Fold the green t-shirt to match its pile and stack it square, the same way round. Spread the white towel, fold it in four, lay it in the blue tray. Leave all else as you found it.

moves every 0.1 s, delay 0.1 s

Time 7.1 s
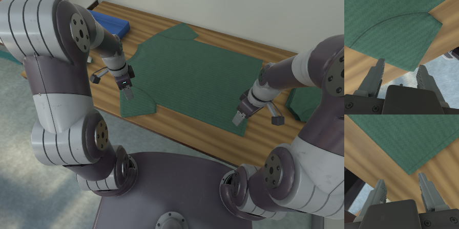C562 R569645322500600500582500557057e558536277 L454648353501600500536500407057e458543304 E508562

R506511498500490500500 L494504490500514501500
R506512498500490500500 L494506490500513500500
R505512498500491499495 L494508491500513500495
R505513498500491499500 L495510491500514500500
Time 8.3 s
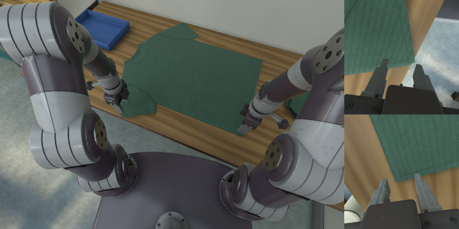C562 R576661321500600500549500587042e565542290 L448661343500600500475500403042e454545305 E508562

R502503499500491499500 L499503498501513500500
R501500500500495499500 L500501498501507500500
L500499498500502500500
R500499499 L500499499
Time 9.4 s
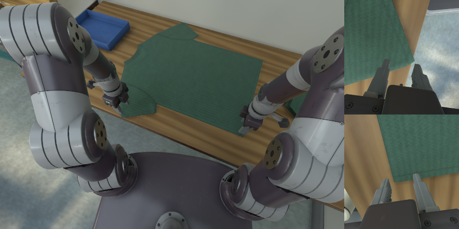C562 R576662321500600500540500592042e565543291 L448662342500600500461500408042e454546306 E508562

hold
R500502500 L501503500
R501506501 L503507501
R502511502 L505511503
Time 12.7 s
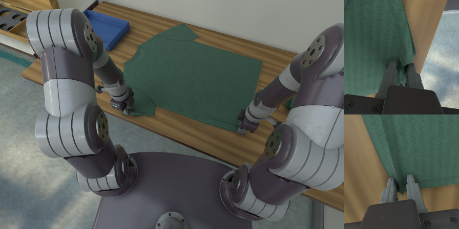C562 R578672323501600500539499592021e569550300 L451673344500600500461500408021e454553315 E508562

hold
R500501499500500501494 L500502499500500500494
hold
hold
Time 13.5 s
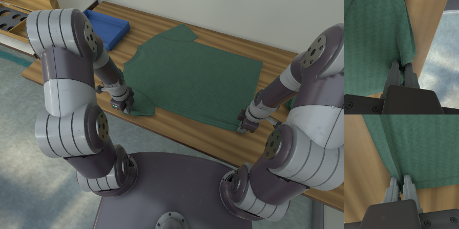C562 R578672323500600500539500592011e569550300 L451673344500600500461500408011e455553315 E508562

hold
R500501499500500500496 L500502499500500500496
hold
hold
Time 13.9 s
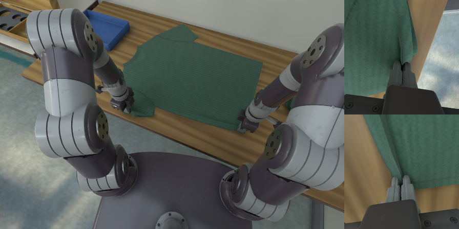C562 R578672323500600500539500592006e569550300 L451673344500600500461500408006e455553315 E508562

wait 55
R499502499e502501504
Re502501506 L500503499
Re503501508
Re504500509
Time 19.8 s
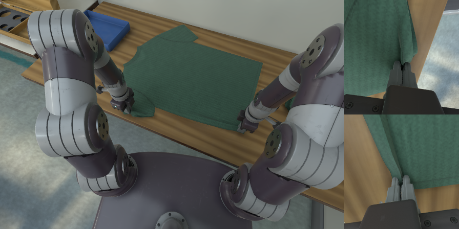C562 R578673323500600500539500592006e570551301 L451674345500600500461500408006e454554316 E508562

Re505499512 Le499499510
Re505499513 Le498498512
Re505499514 Le498498513
Re506499515 Le498498514
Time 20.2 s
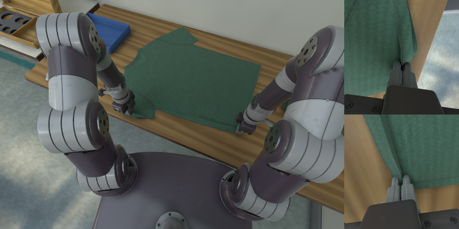C562 R578678323500600500539500592006e571555305 L451679345500600500461500408006e454557319 E508562

Re506499515 Le498498515
Re506500515 Le498499514
Re505500513 Le498500513
Re505500512 Le498500512
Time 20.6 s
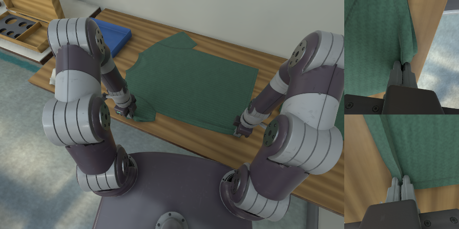C562 R578686323500600500539500592006e573561311 L451687344500600500461500408006e453563324 E508562

Re504501510 Le498500510
Re504501509 Le498501509
Re503501507 Le498501508
Re503501506 Le499501506
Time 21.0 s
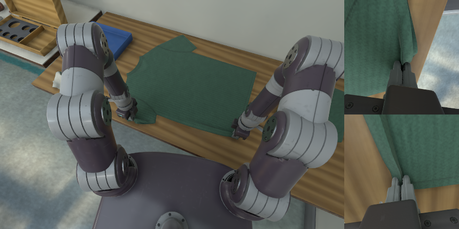C562 R578693323500600500539500592006e575566315 L451693344500600500461500408006e453568328 E508562

Re502501505 Le499502505
Re502501504 Le499502504
Re502501503 Le499502504
Re502501503 Le499502503
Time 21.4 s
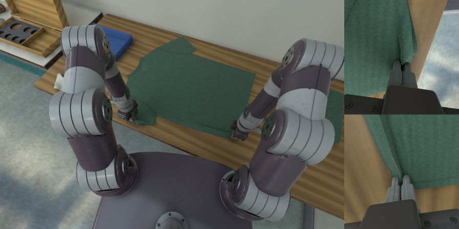C562 R578696323500600500539500592006e575569317 L451696345500600500461500408006e453571330 E508562

Re501501503 Le499502503
Re501501502 Le499502503
Re501501502 Le499502502
Re501501502 Le499502502
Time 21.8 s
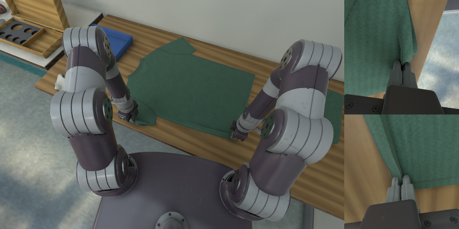C562 R578697323500600500539500592006e576571318 L451697345500600500461500408006e453572331 E508562

Re501501502 Le499502502
hold
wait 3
Re501501501 Le499502502
hold
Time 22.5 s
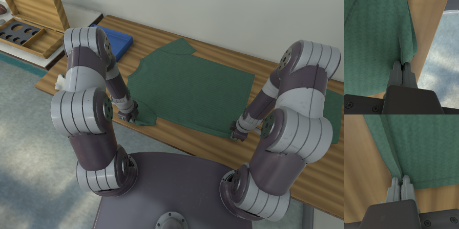C562 R578697323500600500539500592006e576571318 L451698345500600500461500408006e453572331 E508562

hold
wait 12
R499497499500500500500 L499497499
R499495498 L499494498
R499494496 L499492496
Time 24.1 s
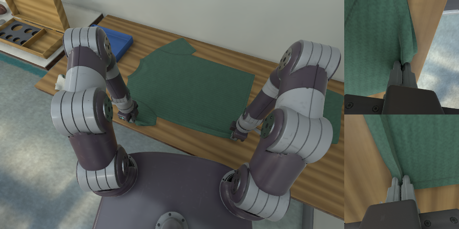C562 R578697323500600500539500592006e576571317 L451697344500600500461500408006e452572331 E508562

R498493494 L498492493
R496495490 L496494490
R494498486 L494497487
R492499481 L491499482
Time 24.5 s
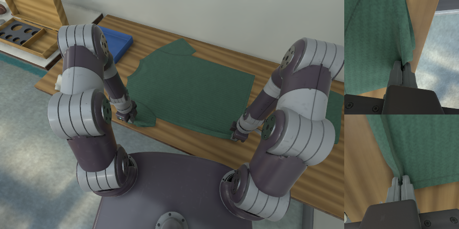C562 R577695320500600500539500592006e575568316 L450695342500600500461500408006e452569328 E508562

R490499477 L489499477
R489499473 L489499473
R489499472e499501498 L488499472e485498497
R489499474 L488499473e485499496
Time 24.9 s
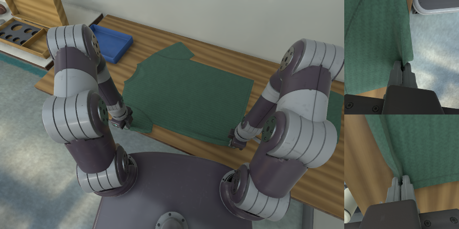C562 R572695309500600500539499592006e574569314 L445694331500600501461501408006e445567325 E508562

R490499476 L489499476e487500494
R493499482 L493499482e491500494
R495499488 L496497489e495498496
R498497494 L498490496
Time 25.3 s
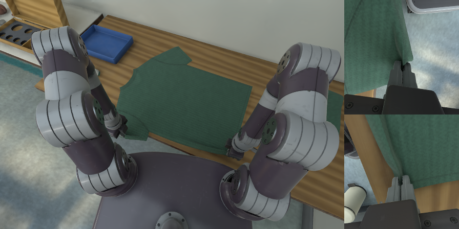C562 R569695301501600501539499592006e573570314 L442695323501600501461501408006e441568323 E508562

R500494499 L501482501
R501492501 L503475505
R501490501 L505469508
R502488502 L506466513
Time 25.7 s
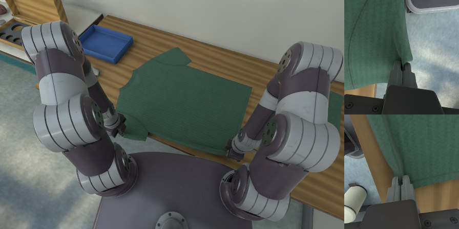C562 R568693300500600500539500592006e573568313 L442688323500600501461501408006e443561319 E508562

R503488505 L508466517
R503489506e496486487 L510467520
R504488508 L512467524
R504489508498500501500 L513470527
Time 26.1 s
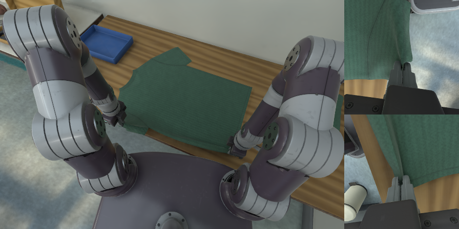C562 R569688302500600500539500592006e571562309 L445673330500600501461500408005e450549311 E508562

R504490509496500502500 L514473530
R505492511495500502500 L515478533
R506494512495500502500 L516483535
R506496513496500502500 L517487539
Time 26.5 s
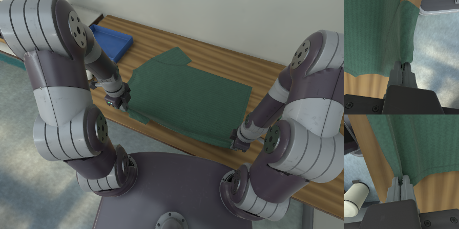C562 R571683307498600495539505592006e571557306 L450661343499600500461500408005e455544308 E508562

R506497513496500502500 L518491540
R506498512496500502500 L518493539
R505499511496500502500 L517496536
R504500510497500501500 L514500532
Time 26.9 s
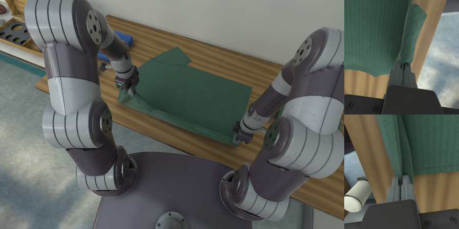C562 R574682313495599488539513591006e572557308 L459657362499600500461499408005e460549317 E508562

R504500510497500501500 L513503529
R504501508 L511505525
R503502507498500501500 L510506523
R502502505498500501500 L508506517
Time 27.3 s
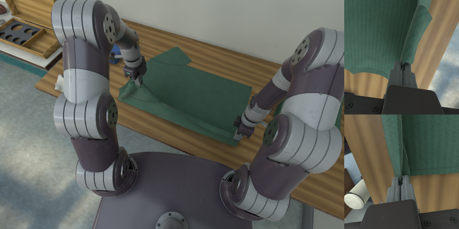C562 R576682317493599484538517591006e573559309 L463658374499600500461499408005e462554323 E508562

R502501503498500501500 L505504510
L502501505
hold
hold
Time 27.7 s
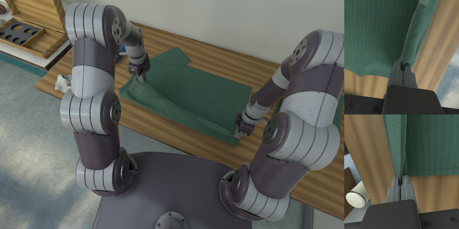C562 R576683318492598481538520590006e574560311 L466660379499600500461500408005e463557326 E508562

hold
hold
hold
hold
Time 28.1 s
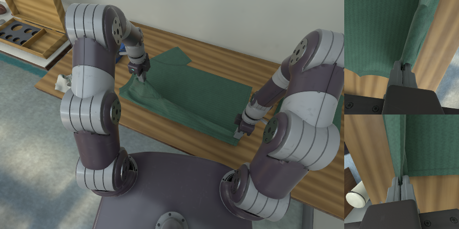C562 R576683319492598481538520590006e574560311 L466660379499600500461500408005e463557327 E508562

hold
hold
L500499499500500499500
hold
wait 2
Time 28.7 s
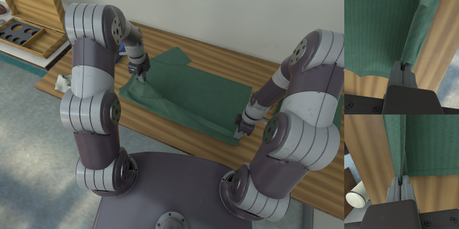C562 R576683319492598482538520590006e574560311 L466660379500600500461500408005e463557327 E508562

R500500500497500501500 L501504503
R500502501495500502500 L504509508
R501505503494500502500 L507515515499500501500
R503506505494500502500 L509520519
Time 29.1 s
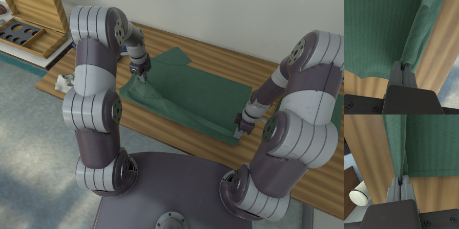C562 R577684319490597477538525589006e574562313 L467663382500600500461500408005e464560329 E508562

R503506505495500502500 L509523520
R502507504495500502500 L508523518500500500500
R501507504495500502500 L507522515
R502506504495500502500 L506522514500500500500
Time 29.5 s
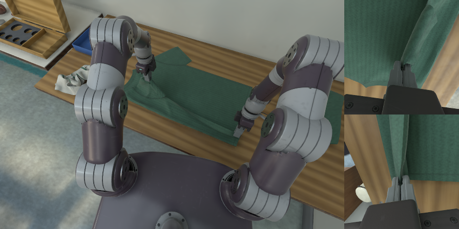C562 R578687321487594468537534587006e576567316 L471673391499600498461498408005e466571337 E508562

R502506503494500503500 L506523513499500500500
R501507503494500503500 L505523511499500501500
R501506503495500502500 L504522510499500501500
R501505502495500502500 L503520507
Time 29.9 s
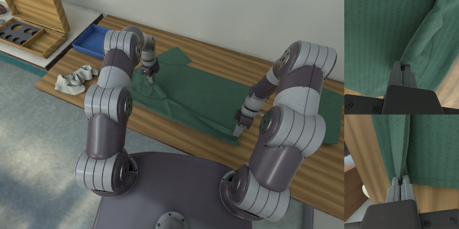C562 R578690323483590459535544583006e578575321 L473684397498600496461495408005e468586344 E508562

R501505501496500501500 L503519505500500500500
R500505500498500501500 L502516505500500500500
R500504500498500501500 L501513503499500500500
R500503500 L501510501
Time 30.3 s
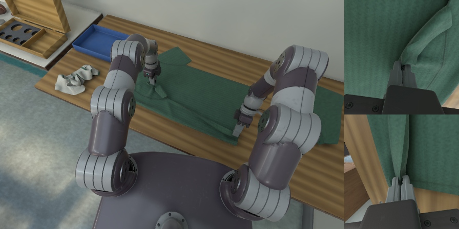C562 R579693324481587455534549580006e579580323 L474692399498600494461494408005e469595346 E508562

R500502499499500500500 L501505500
hold
hold
L499499499
hold
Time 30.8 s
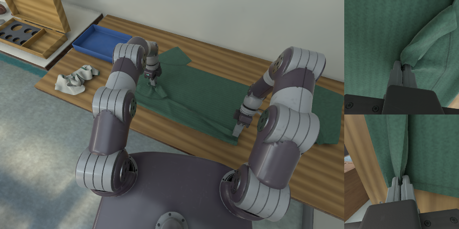C562 R579693324481587454534550580006e579581324 L475693400498600494461494408006e469596347 E508562

hold
hold
R500499499500500500509 L500499500500500500509
R500498500500500500524 L500499500501500500524
L500499500
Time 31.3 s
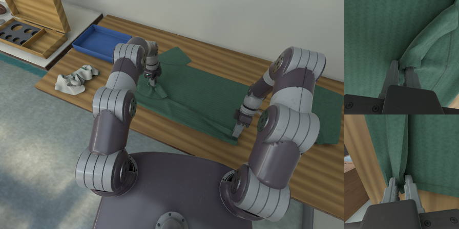C562 R579693324481587454534550580030e579581324 L475693400498600494461494408030e469597346 E508562

R500499501 L500499500502500500500
R501499503503500499500 L502498503503500499500
R503499506505500498503 L503498506505500498503
R504498510506500498500 L504499510506500497500
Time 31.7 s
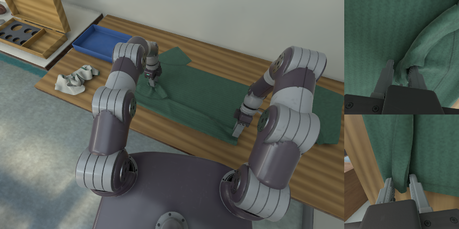C562 R579693326482588457534547581033e579580323 L475693401499600498461497408033e469596346 E508562

R505498513507500497500 L505498512506500497500
R506498515507500497500 L506497514506500497500
R507498516507500497500 L506497514506500497500
R507497515506500497500 L506497512506500498500
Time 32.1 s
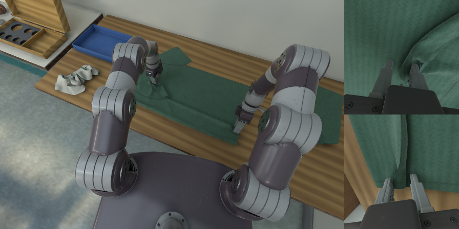C562 R582693332485593465536538585033e579578323 L478693407503600507461507408033e469596346 E508562

R506496514506500497504 L504496509506500498504
R506492514508500497500 L503491506505500498500
R506487514510500496500 L502485503503500498503
R506481514510500496500 L502478502502500499500
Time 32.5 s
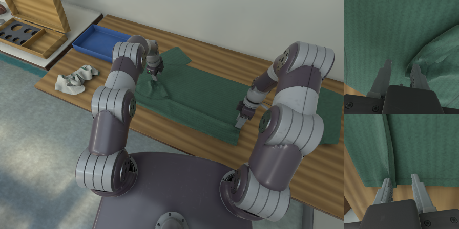C562 R585690338490596476538526589037e578575321 L480690411506599514461515409038e469595346 E508562

R506477514509500496503 L502473502502500499500
R507476514510500496500 L503470501502500499500
R506477511510500496500 L502472500502500499504
R505481509509500496500 L501478500502500499500
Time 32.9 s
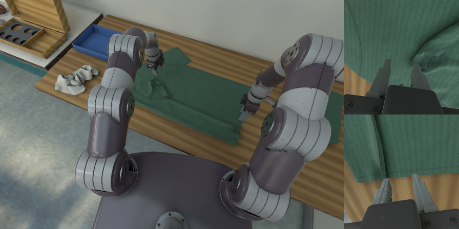C562 R588681345496599490539510592040e577566316 L481679412507598517461519410043e469587344 E508562

R503487507508500496500 L501484500502500499500
R501493504506500498500 L500491500
R500497500502500499503
R500499499500500500500
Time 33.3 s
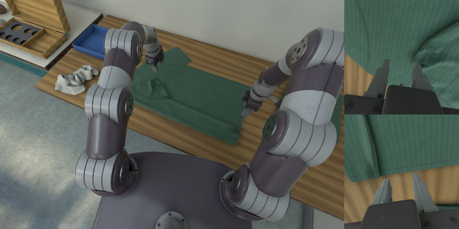C562 R589676348500600501539499592042e575561312 L481673413508598519462521410042e469582342 E508562

L500500499
hold
hold
hold
L499500495498493500500
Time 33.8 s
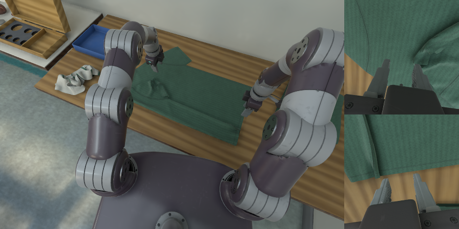C562 R589676348500600500539500592043e575561312 L481674413508598519462521410042e469582342 E508562

L497501491496487500503
L496503486496484499500
L494506482496484499500
L493507478495484500500
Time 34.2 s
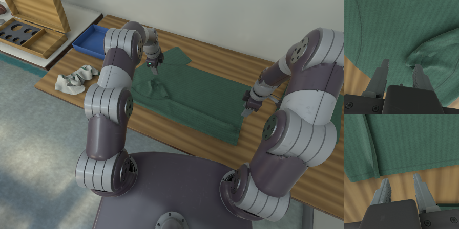C562 R589676347500600500539500592043e575561312 L480675408506599516480517403045e470581342 E508562

L493508476495484500503
L493509475495484500500
L492509475495484499500
L492510477495484499500
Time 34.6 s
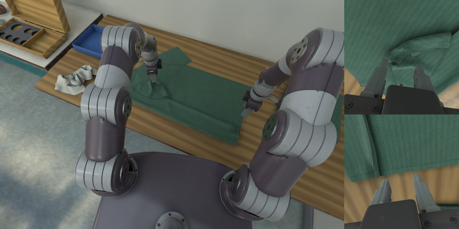C562 R589676348500600500539500592043e575561312 L477679399503599510504510401048e469578340 E508562

L493510481496485500500
L494511484496485500500
L494511486497485500500
L494513487497485500500
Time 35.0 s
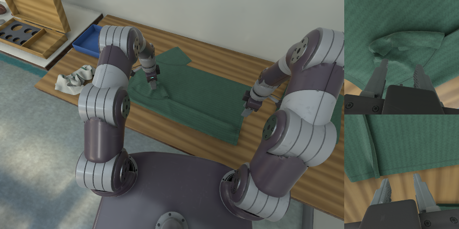C562 R589676348500600500539500592043e575561312 L474684391502600504527504404048e468577339 E508562

L494514488498485501500
L495514490498485501500
L497513493498486500500
L498513497499490500500
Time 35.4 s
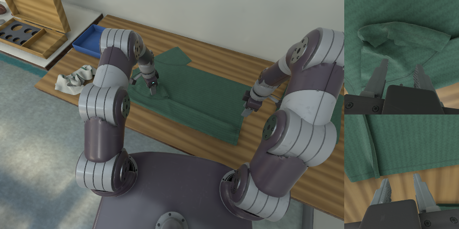C562 R589676348500600500539500592043e575561312 L472690386500600501548501412048e468580340 E508562

L500513499499495500500
L501511499500498500500
L501508501500498500500
L503504501500499500500
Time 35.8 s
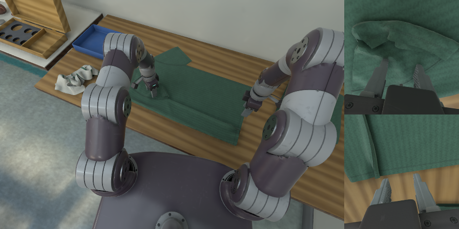C562 R589676348500600500539500592043e575561312 L473696386500600500555500417048e468584342 E508562

L505500503
L508499505
L511499506
L514499508
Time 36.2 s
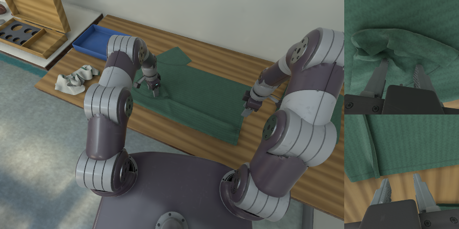C562 R589676348500600500539500592043e575561312 L475697388500600500556500417048e469587343 E508562

L515499509
L516500509
L516499509
L515499509
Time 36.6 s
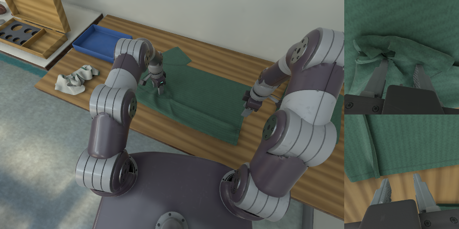C562 R589676348500600500539500592043e575561312 L482697393500600500556500417048e473590343 E508562

L515499509
L515499509501500498500
L514499508502500497500
L515499509
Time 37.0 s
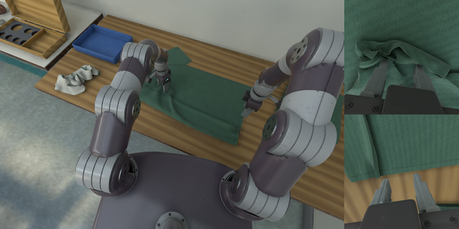C562 R589676348500600500539500592043e575561312 L488697397501600501556500417048e476594344 E508562

L515499509502500498500
L513499508502500497500
L512498508502500497500
L510499507502500497500
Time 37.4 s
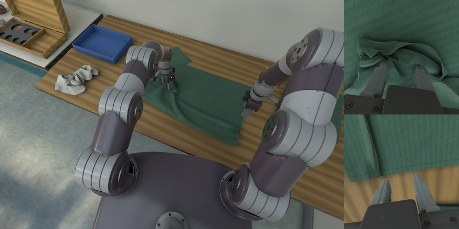C562 R589676348500600500539500592043e575561312 L495696401504600503556500417048e479598345 E508562

L507498505502501497500
L503495505503505499500
L500491505505510501497
L498486505505512501500
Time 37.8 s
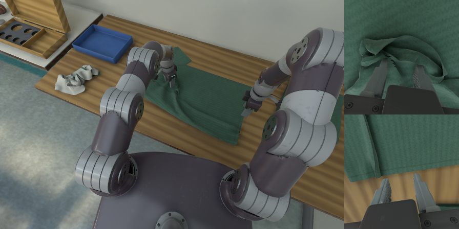C562 R589676348500600500539500592043e575561312 L497695404507600506551502414047e479599345 E508562

L496481505505512501500
L495477505505512501500
L495476504505512501500
L495477504505512501500
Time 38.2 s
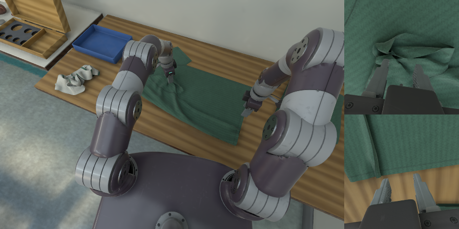C562 R589676348500600500539500592043e575561312 L496687406507599513534510407045e479592343 E508562

L496479504504512502497
L497483503504512502500
L497489502504511501500
L498494501503507500500
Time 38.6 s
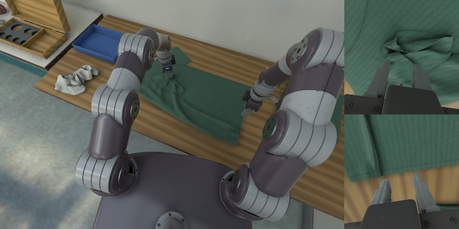C562 R589676348500600500539500592043e575561312 L495679408508598518516516403042e477585342 E508562

hold
hold
hold
hold
B502503497
